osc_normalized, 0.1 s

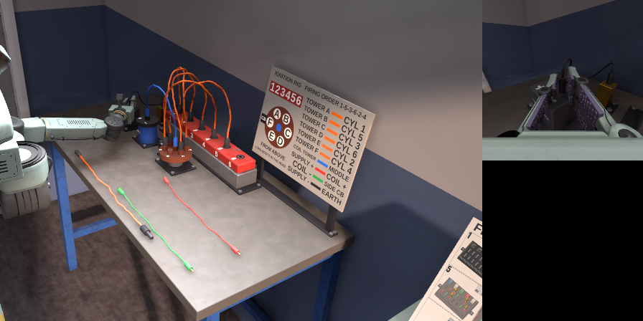R 723 641 108, 56 83 0, 83 -56 0, 17. Base. Camera 126 -1114 909, 47 73 -50, 86 -51 7

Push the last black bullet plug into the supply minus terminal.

[0.000, 0.000, 0.000, 0.000, 0.000, 0.000, 1.00, 0.000, 0.000, 0.000]
